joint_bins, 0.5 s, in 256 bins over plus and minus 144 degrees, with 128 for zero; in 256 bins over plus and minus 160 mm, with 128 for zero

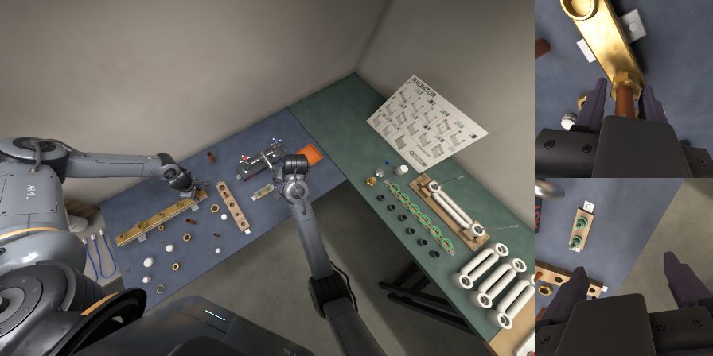R joints 19 -9 -37 84 17 -106 22, 462 33 232, 0 0 -100, 0 -100 0, 94. L joints 64 65 -120 94 -37 -14 -137, 320 431 82, 0 0 -100, 95 30 0, 41. Torso joints 637. Base. Head 22 69. Camera 212 21 944, 34 14 -93, 37 -93 0

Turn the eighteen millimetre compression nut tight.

128 128 128 128 128 128 128 255 123 129 134 127 126 128 159 112 128 128 128 128 128 128
